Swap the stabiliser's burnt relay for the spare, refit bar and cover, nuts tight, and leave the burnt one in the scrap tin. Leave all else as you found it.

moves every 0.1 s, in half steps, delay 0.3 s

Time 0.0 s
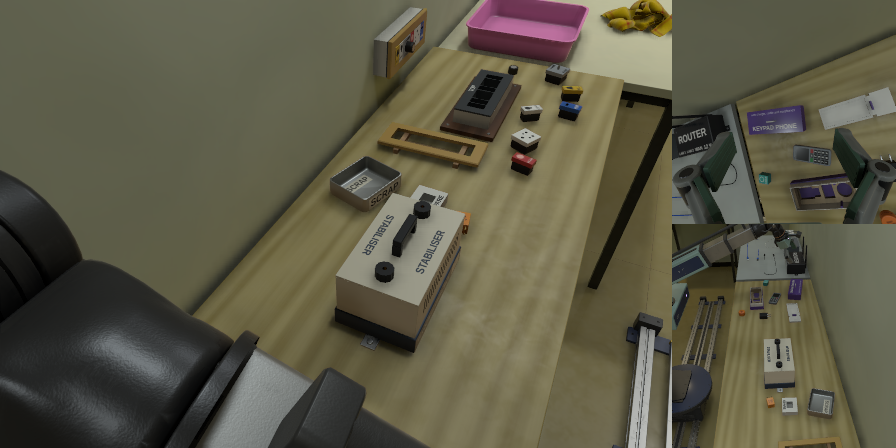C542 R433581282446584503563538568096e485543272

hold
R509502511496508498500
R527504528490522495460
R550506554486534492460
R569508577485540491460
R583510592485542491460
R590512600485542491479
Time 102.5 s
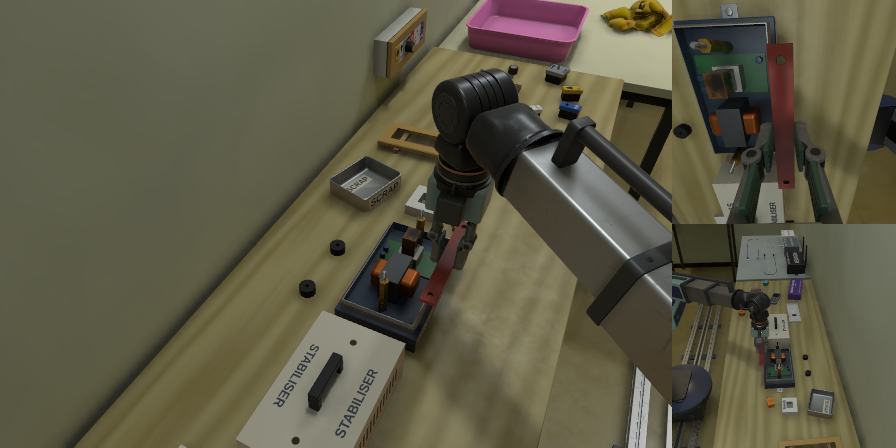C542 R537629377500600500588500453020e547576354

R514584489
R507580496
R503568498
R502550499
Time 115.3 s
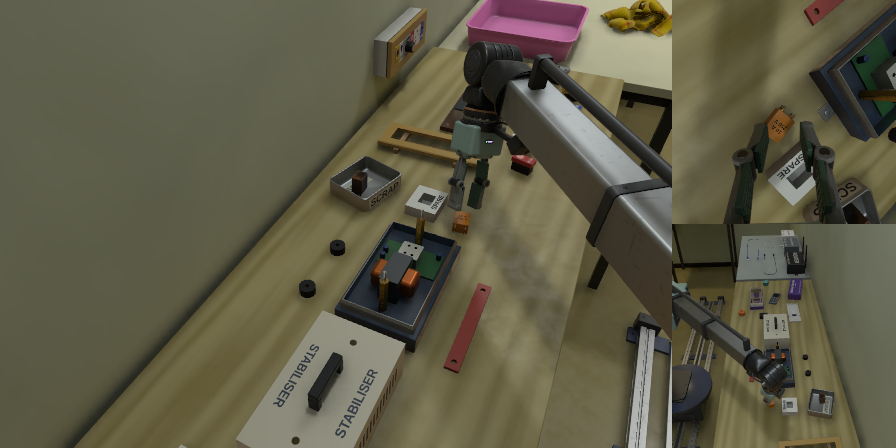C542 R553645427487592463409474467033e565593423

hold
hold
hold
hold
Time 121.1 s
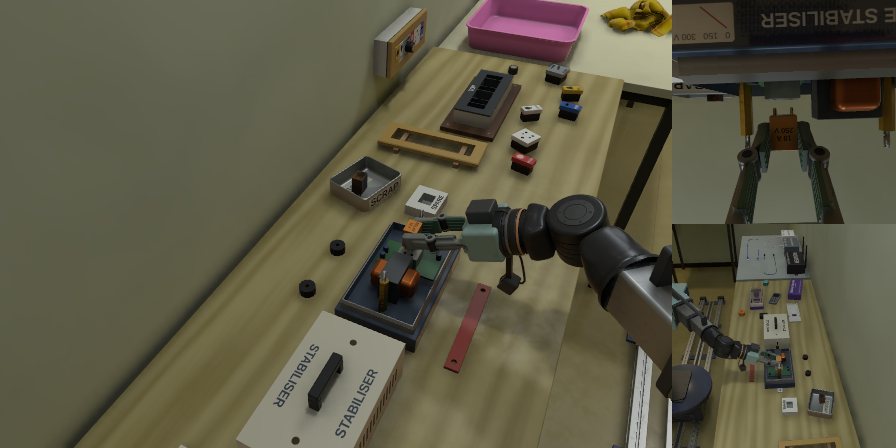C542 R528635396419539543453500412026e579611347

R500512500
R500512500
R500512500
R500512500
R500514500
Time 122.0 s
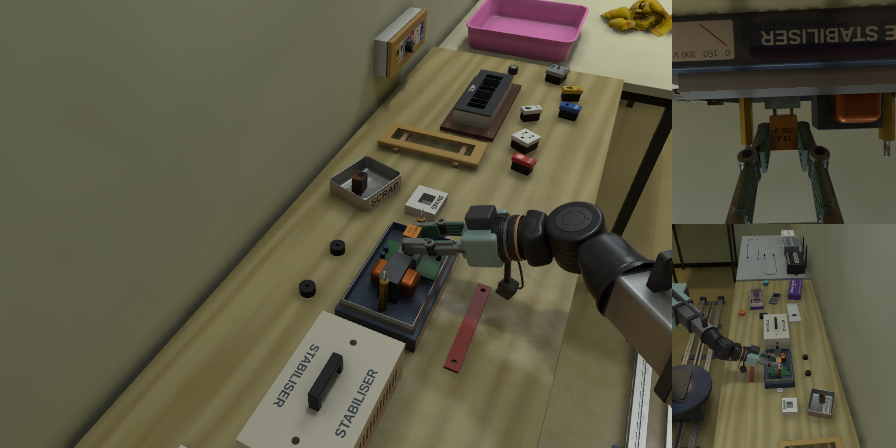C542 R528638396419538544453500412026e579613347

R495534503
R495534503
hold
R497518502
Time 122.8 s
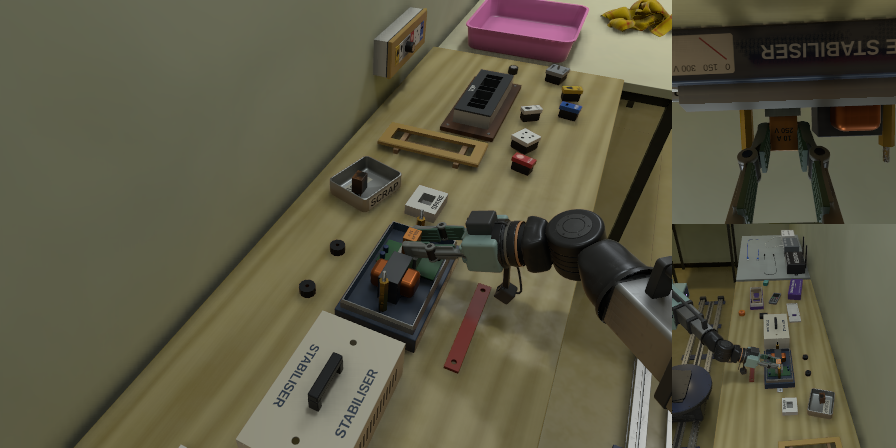C542 R528639396418536544453500412026e580616347

hold
hold
hold
R502498499500500500510
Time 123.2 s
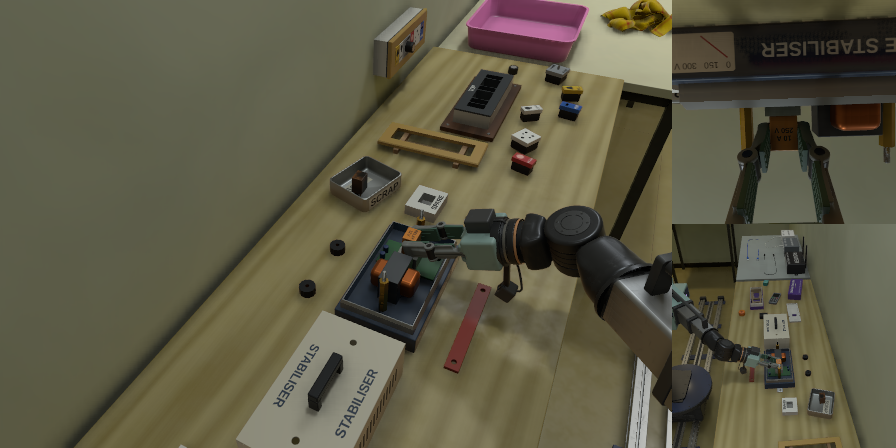C542 R528639396419539543453500412026e579614347

R502496499500500500505
R502476499
R502454499501498497505
R500444500504494488500
R502448499509490476500
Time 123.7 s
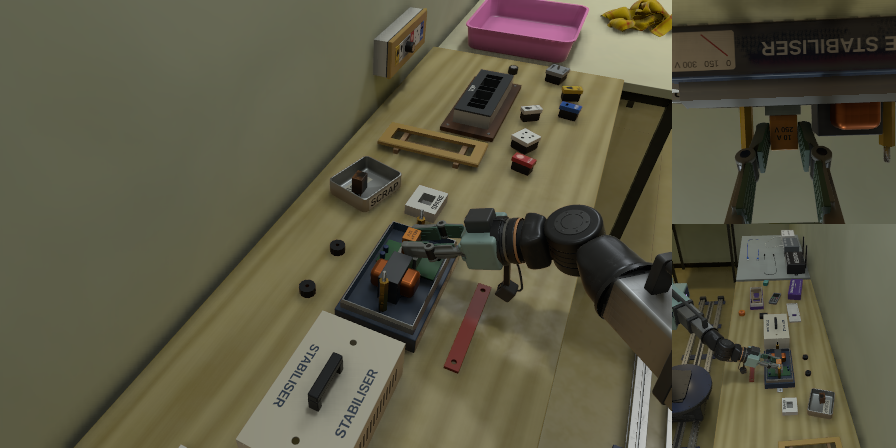C542 R528639396419539543453500412031e579614347

R501460497512486467500
R502470496516484462500
R505476492515480460500
R507480489515478460500
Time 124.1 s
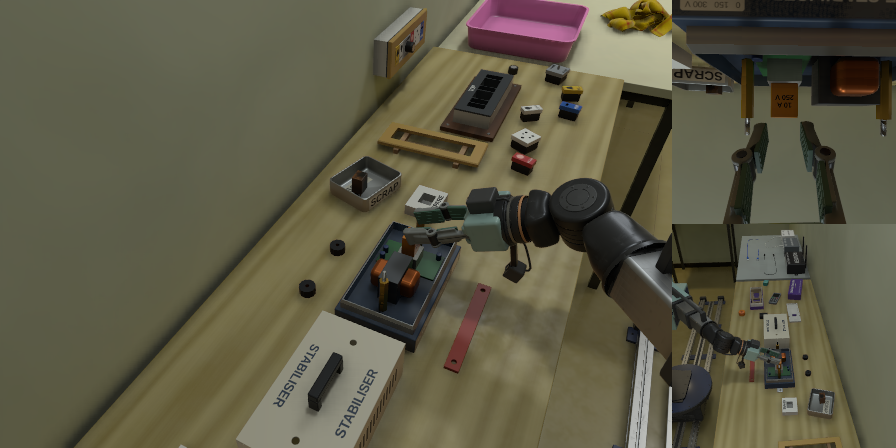C542 R528630396421544542457507410034e579606347

R510486486515476460500
R513492483515476460500
R513500480512474459500
R514506477511474460500
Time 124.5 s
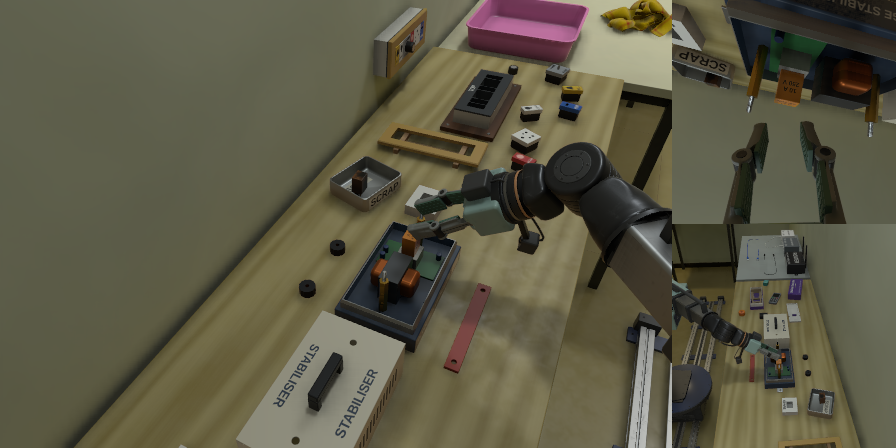C542 R529626394428558538471524407034e576595348

R516510476511472460500
R517514475510472463500
R519520474509470461500
R520526471507468463500
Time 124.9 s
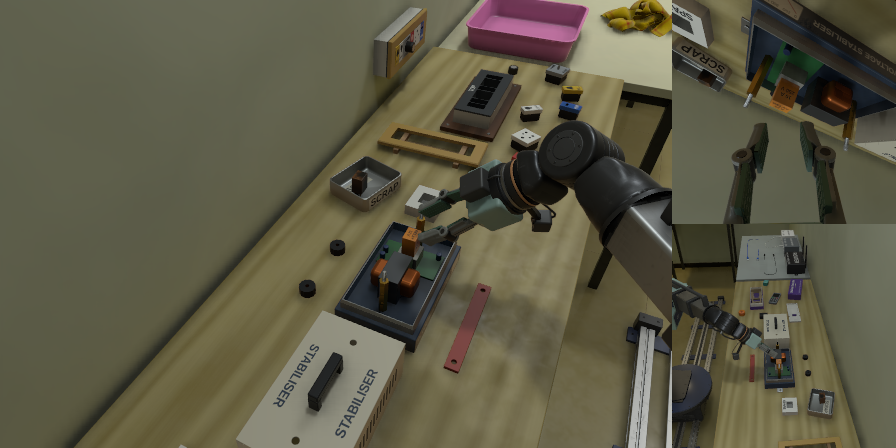C542 R531626391438572532492535407034e573588348

R522528467506468464500
R523530465504466465500
R525532464502466466500
R525534464502464466500
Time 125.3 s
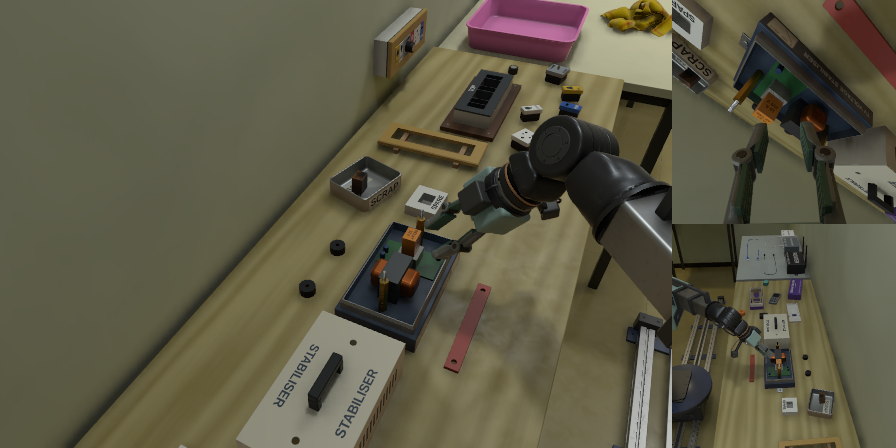C542 R534629386450582527517539410034e570585347

R525534464501464467500
R525534464500464465500
R524534466498464466500
R522534467496462467500
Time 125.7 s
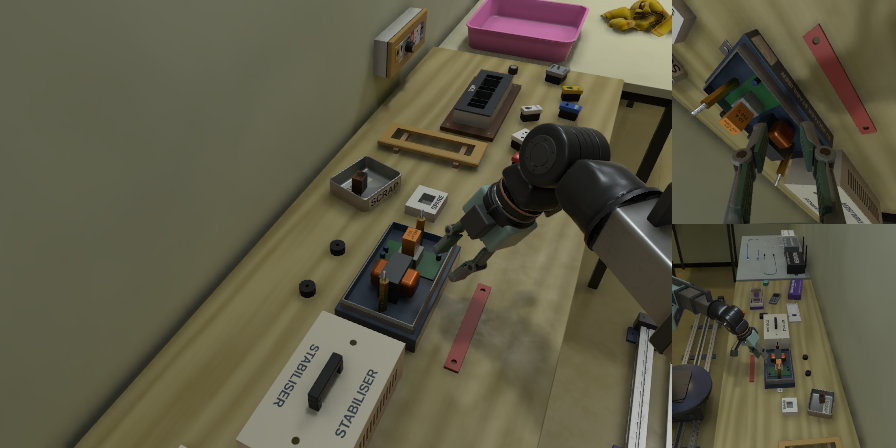C542 R539635380463591519542535416034e568586346

R520532471495462470500
R517532475494462471500
R513530480492462472500
R511526484489462471500
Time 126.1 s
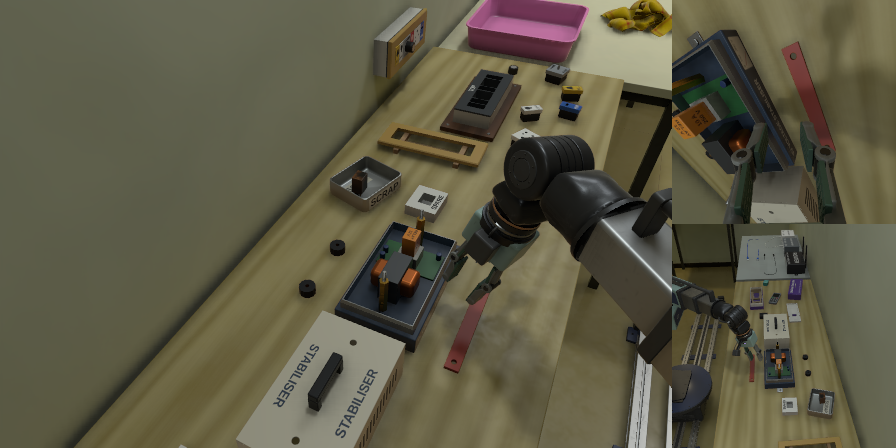C542 R543641374478597512565524428034e564587344

R508524490489464474500
R506522494491470477500
R503516498494480487500
hold
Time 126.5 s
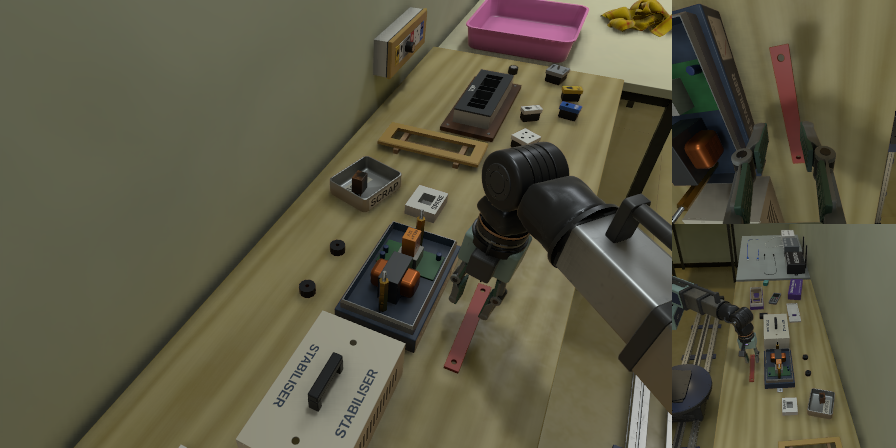C542 R545646371492600504582509444034e559590345

hold
hold
R499516498
R497530499
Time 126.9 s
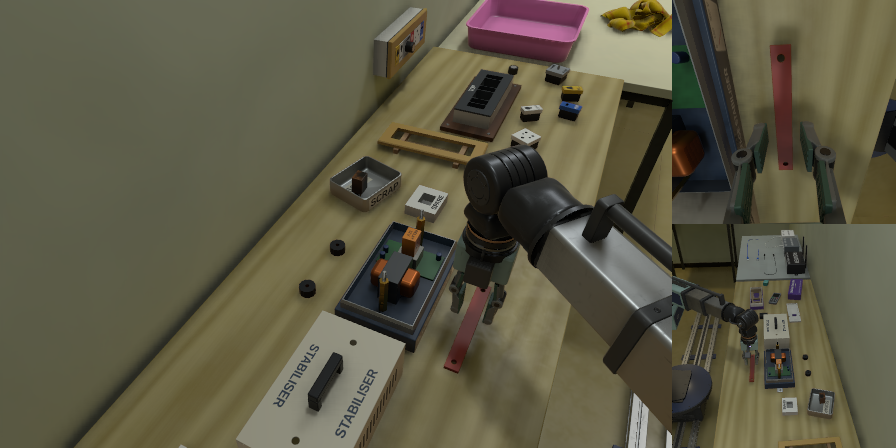C542 R546648370500600500589500454034e555592347

R497540499
R498536501
R500526500
R500516500
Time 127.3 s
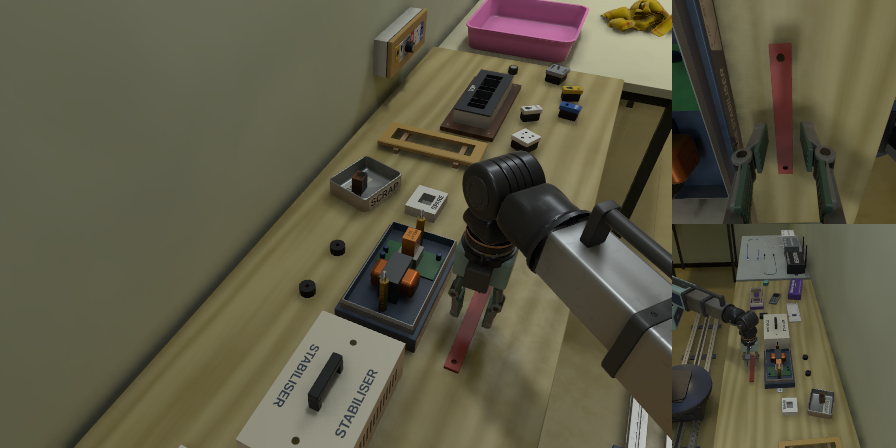C542 R545651370500600500589500453034e555594347

hold
hold
hold
R500500500499500498466
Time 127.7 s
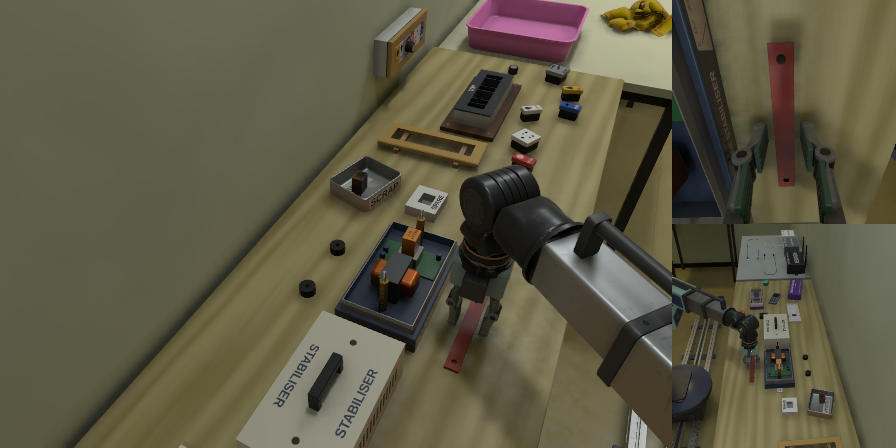C542 R545655370500600500588500453034e555598347

hold
hold
hold
hold
hold
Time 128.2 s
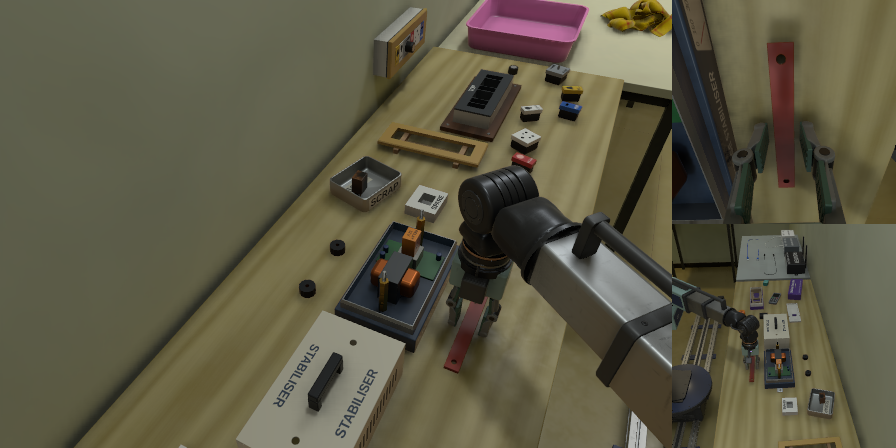C542 R545655370500600500588500453027e555599347

R500490500
R500470500
R495446503
R487426510
R475420520
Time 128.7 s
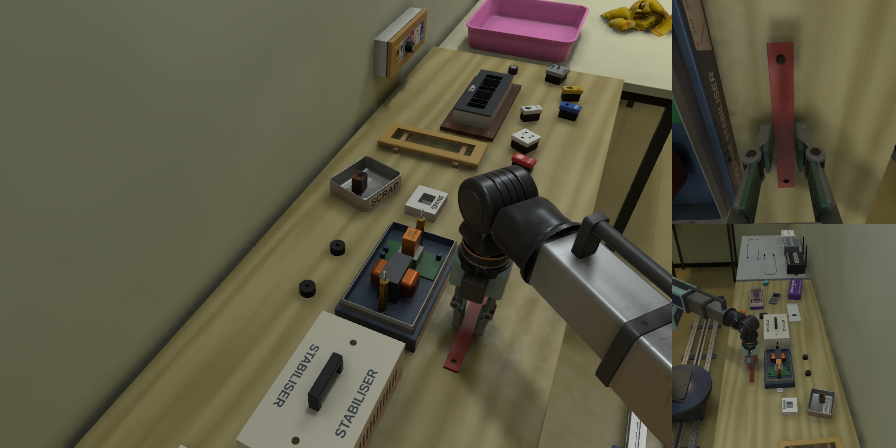C542 R545655370500600500588500453020e555598347

R464420529
R451422539
R439420550
R429422556
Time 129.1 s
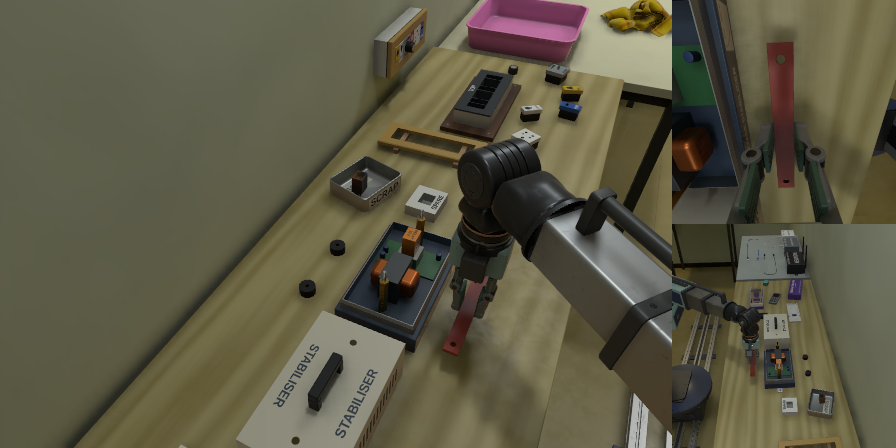C542 R543645372500600500588500453020e553589349

R426426560
R430438555
R441458549
R455484537
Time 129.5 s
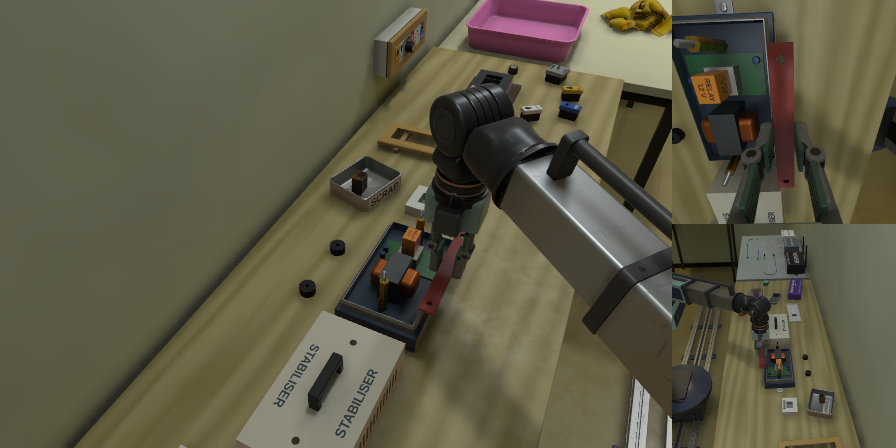C542 R534631379501600500588499453020e544578357

R471510525
R484524512
R493524504501500502500
R498516501
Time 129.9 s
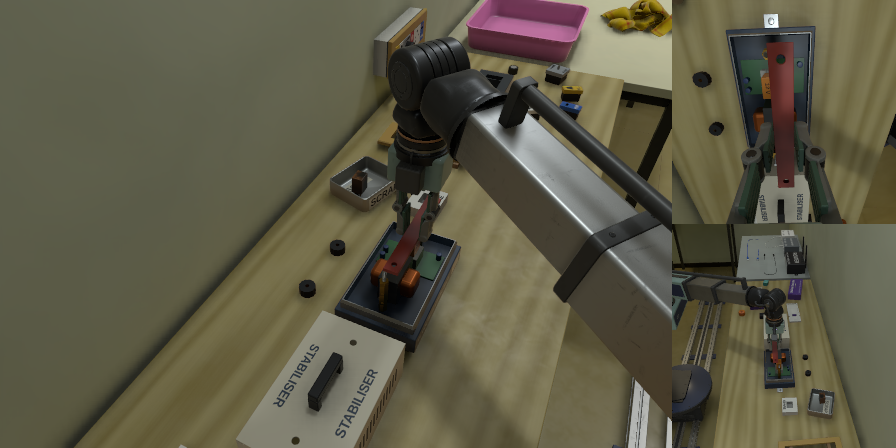C542 R523623388501600500588499453020e534570366

hold
hold
hold
hold
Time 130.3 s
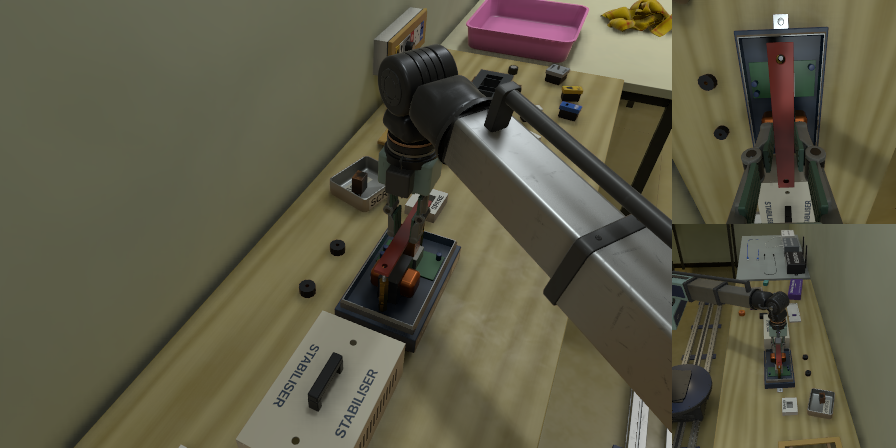C542 R521626389500600500588500453020e533573367

R499502498
R499504498
R499508498
R500510500
R500510500
R500510500
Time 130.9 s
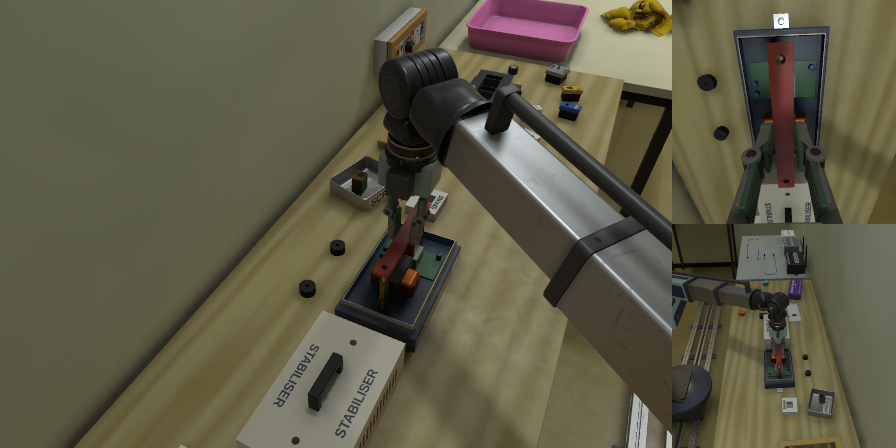C542 R521627389500600500588500453020e533574367

hold
R500504500
hold
hold
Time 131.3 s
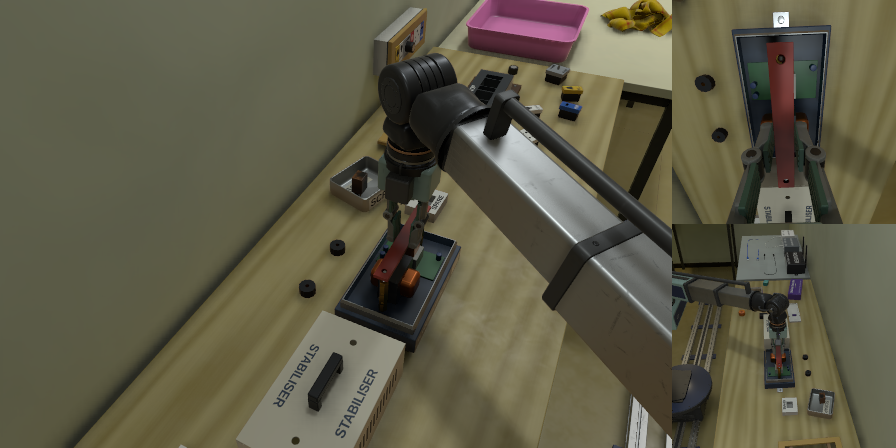C542 R521629389500600500588500453020e533575367

R500510500
R500518500
R500520500
R500514500500500500513
R500508500
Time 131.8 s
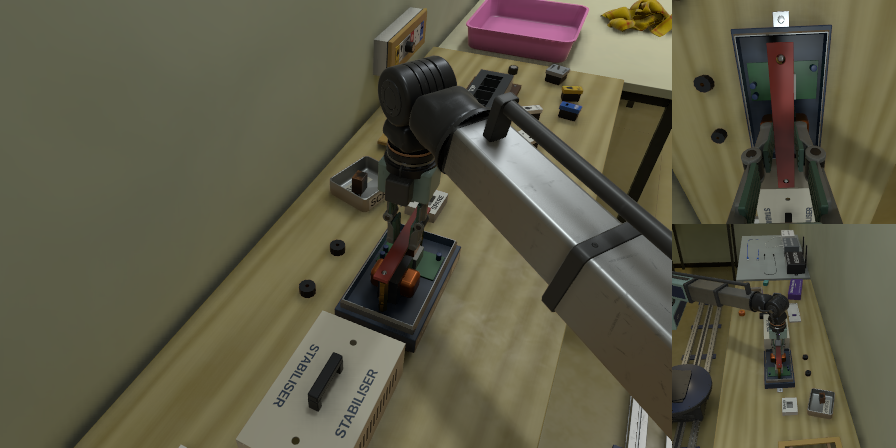C542 R521630389500600500588500453020e533576367

hold
hold
R500498500
R499482498502500499500
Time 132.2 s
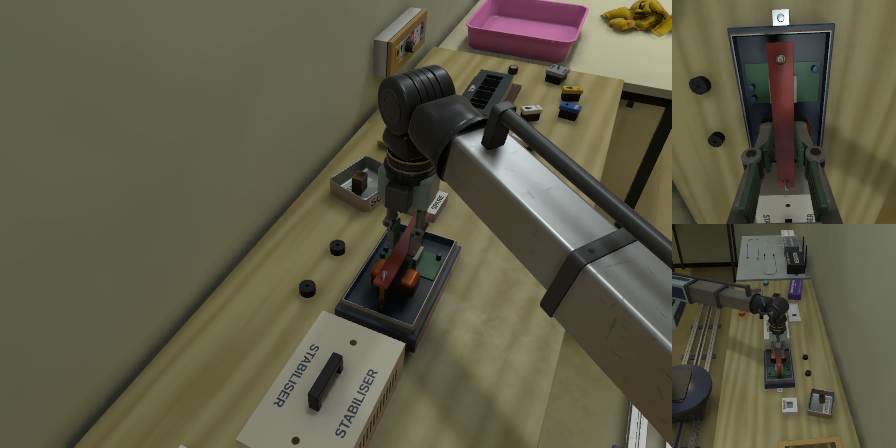C542 R521632389500600500588500453024e533579367

R496466493503500498504
R487458475509500495500
R476462454510500494500
R461472425514500492500
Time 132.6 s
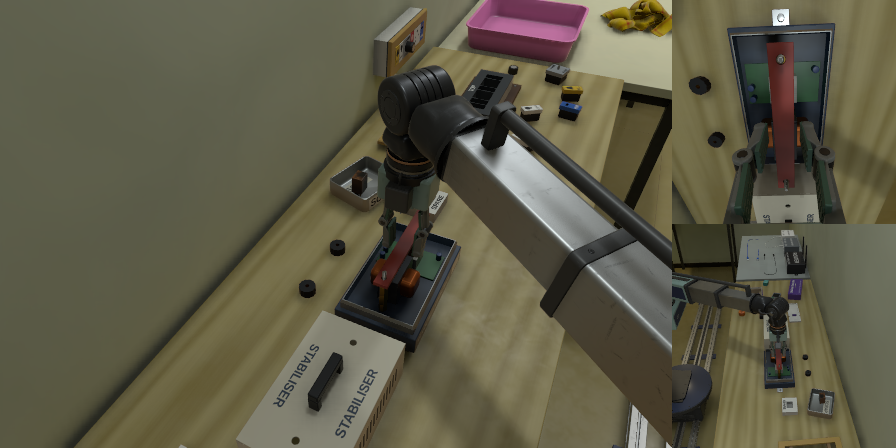C542 R521632389500600500588500453034e533578367

R451482406515500493500
R443488392515500493500
R441490386515500493500
R440490384514500492500
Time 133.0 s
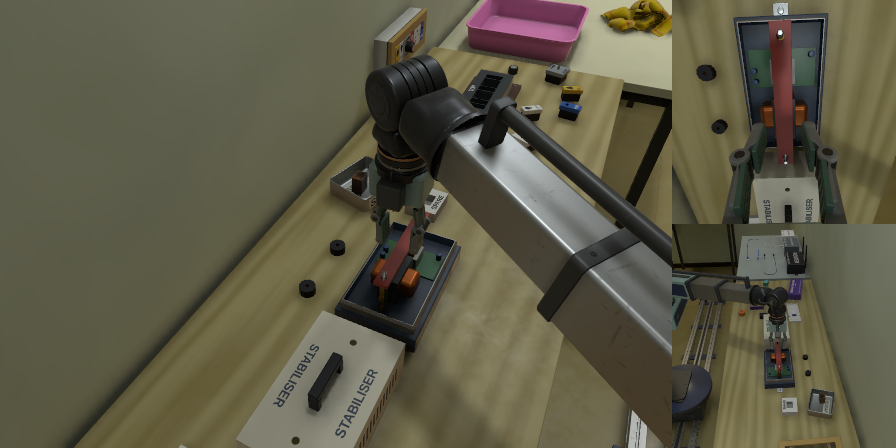C542 R518625383503600505588500453038e528573358

R440492384514500492500
R440492384514500492500
R439494387515500493500
R444498394515500493500
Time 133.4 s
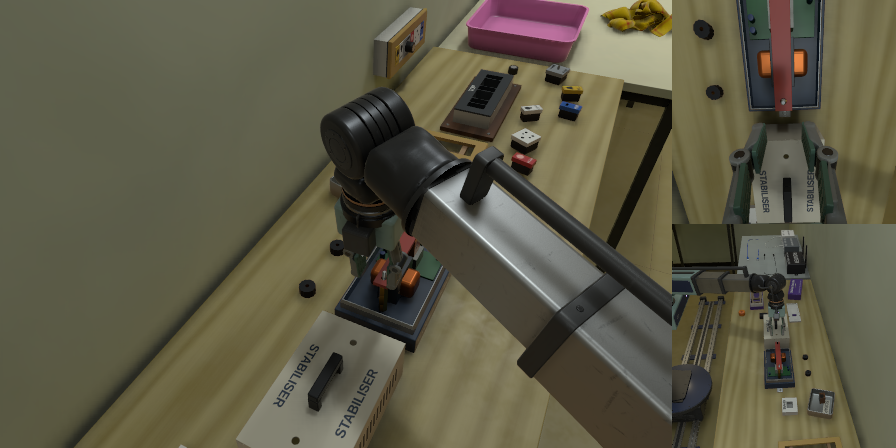C542 R508623364508599514588500453038e519572336

R450504404515500493500
R463516429512500493500
R477526455510500494500
R489522479
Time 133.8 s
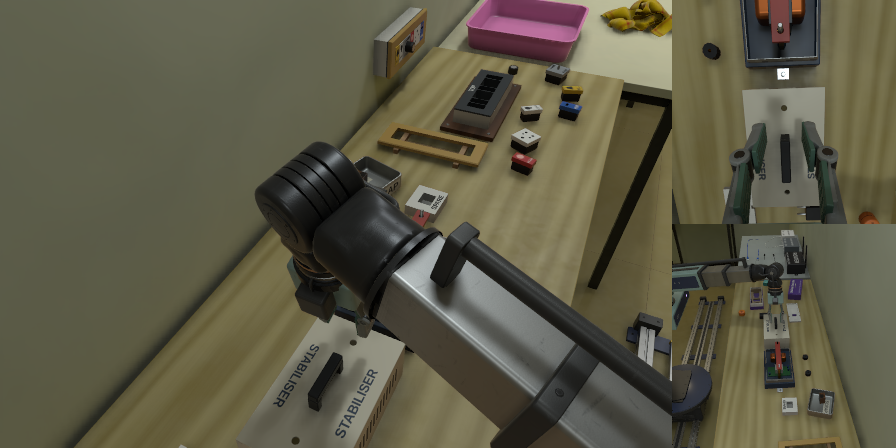C542 R498622345512597523588500453038e509572315

hold
R499502498
hold
hold
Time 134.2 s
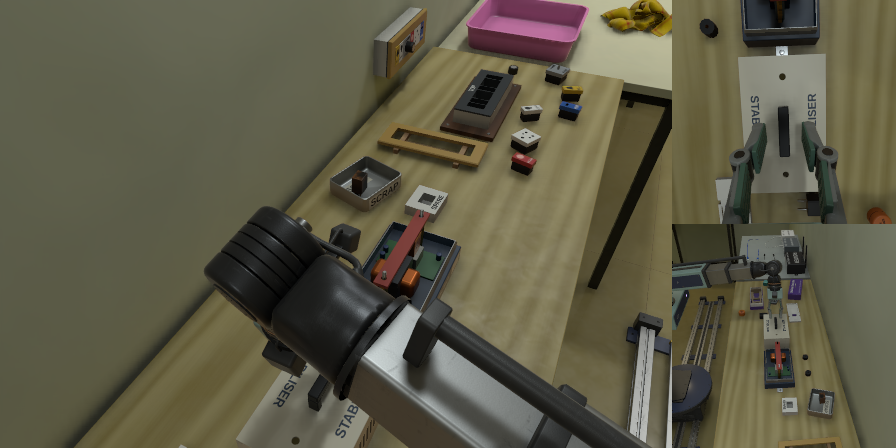C542 R493626335516594529588500453038e503576303

R499518503
R499536503
R500548500
R500548500
R500536500
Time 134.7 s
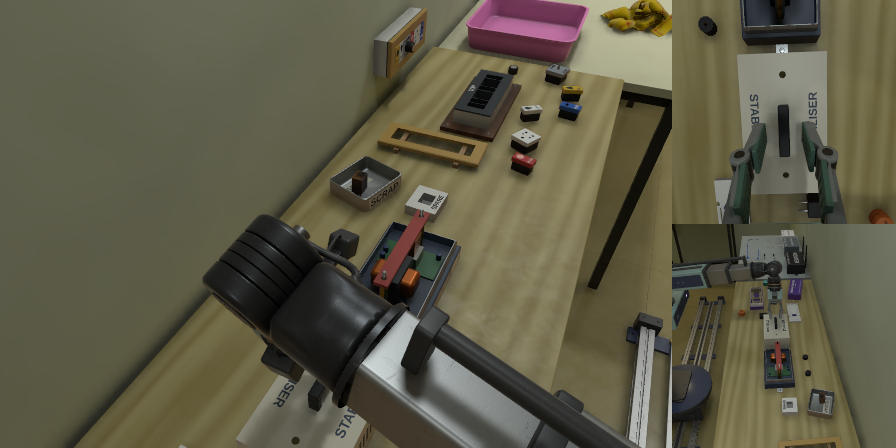C542 R493627335516594529588500453038e503577303

R500524500
hold
hold
hold
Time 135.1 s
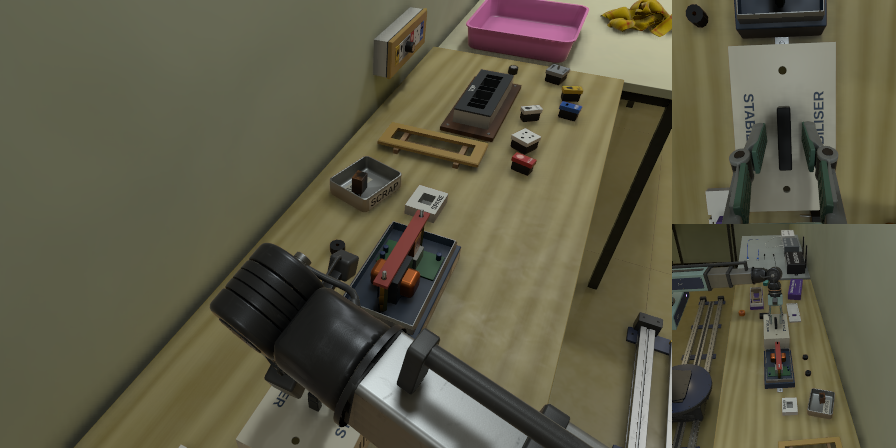C542 R493635335516594529588500453038e503583303

R500500500500500500462
hold
hold
hold
hold
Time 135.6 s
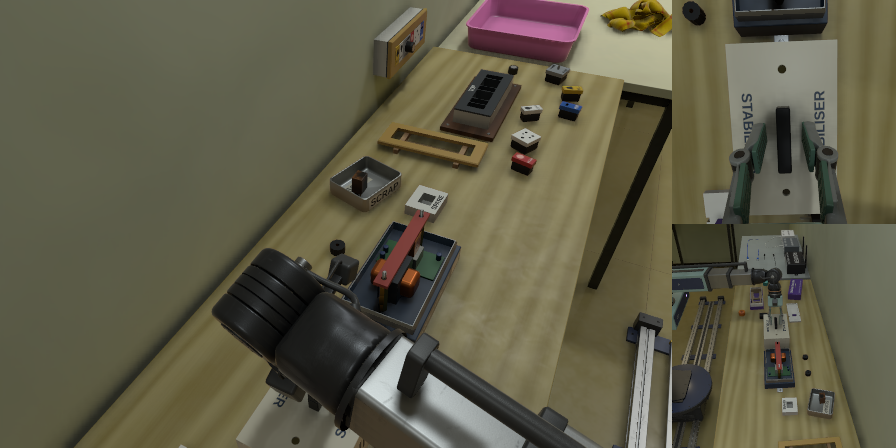C542 R493636335516594529588500453036e503585303

hold
R500488500
R500464500
R500430500
R500398500
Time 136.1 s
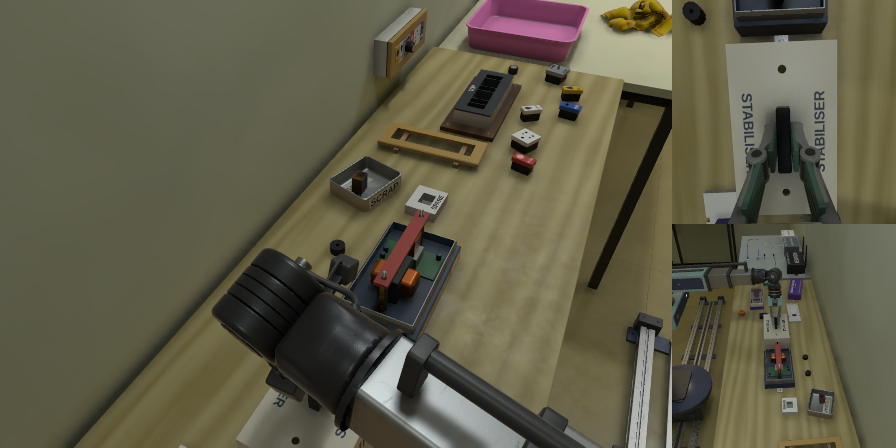C542 R493636335516594529588500453013e503585303

R501382502
R503384505
R508402514
R514422527
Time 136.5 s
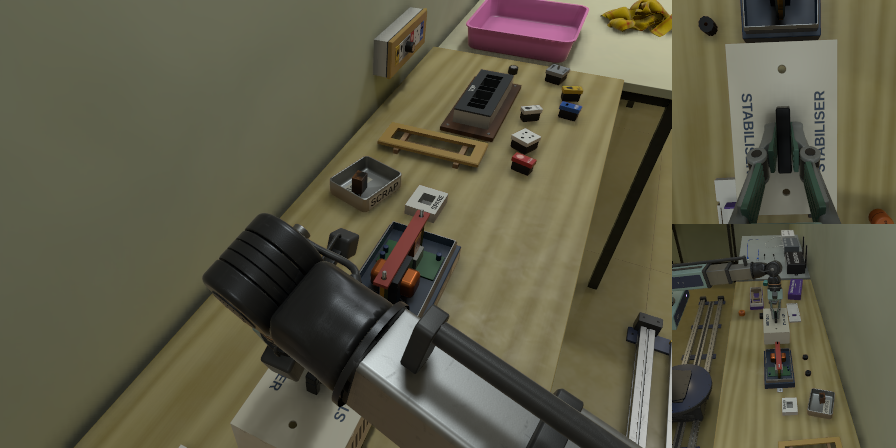C542 R493624335516594529588500453013e503577303

R521442541
R526460554
R537476571
R550488592
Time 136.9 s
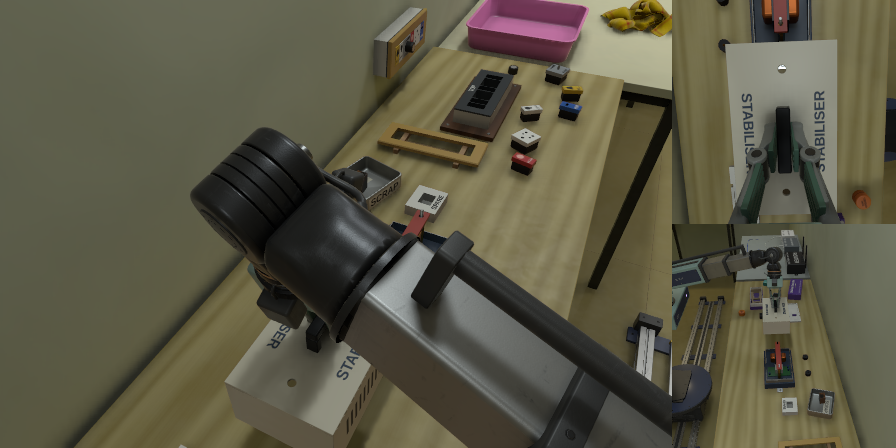C542 R494607338516594529588500453013e504562305

R557492608
R562496619
R563496621
R566498622
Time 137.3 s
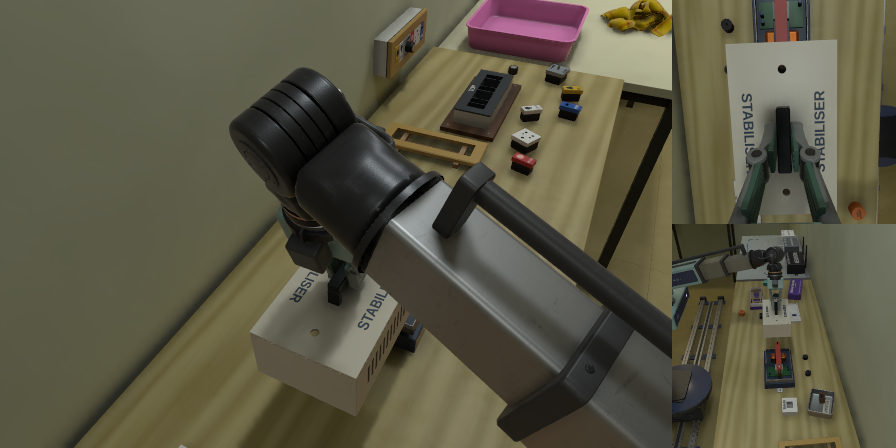C542 R501604350516594529588500453013e508557315

R565498620
R563500616
R553502601
R541508578
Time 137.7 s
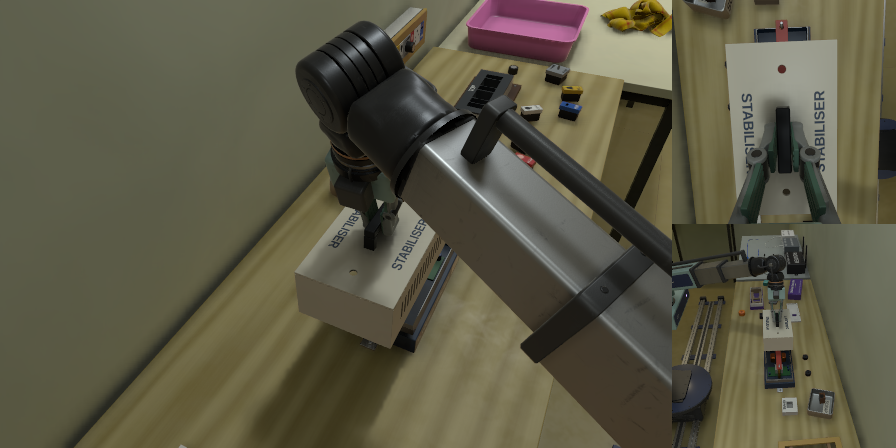C542 R512603371516594529588500453013e516557333

R526508550
R513506525
hold
hold
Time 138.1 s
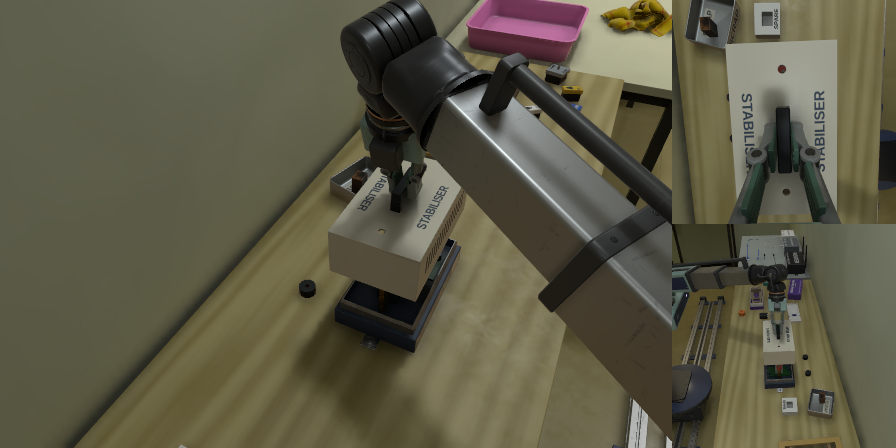C542 R520604388516594529588500453013e524557350

hold
R502518499
R502540499
R500570500
R500588500
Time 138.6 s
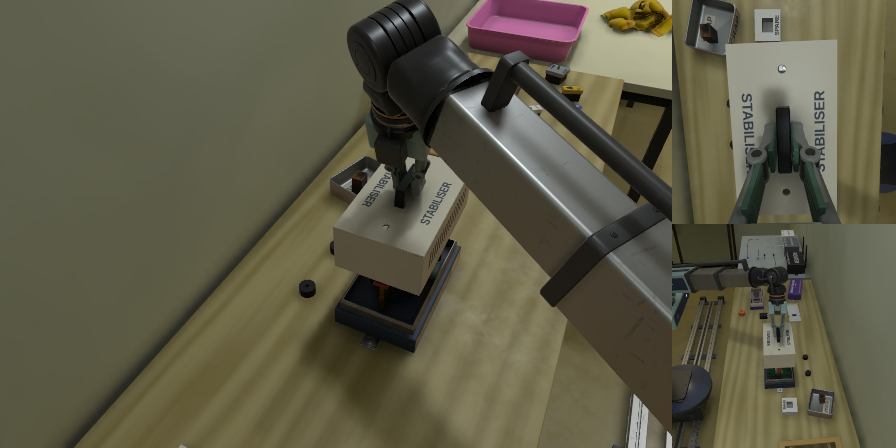C542 R521605390516594529588500453013e525558352

R499584498
R499570498
R499548498
R500532500
